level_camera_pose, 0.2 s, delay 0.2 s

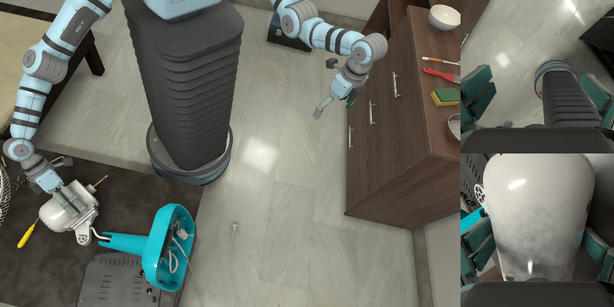R -416 918 289, 44 80 -42, -61 60 52, 116. L 368 684 541, 0 100 0, -84 0 -55, 120. Camera 966, 7 88 48, 100 -9 0
R396729322544580458439560552116 L592671385500600500416500445120

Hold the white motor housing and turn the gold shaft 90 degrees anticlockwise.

R396730322543580458439560552076
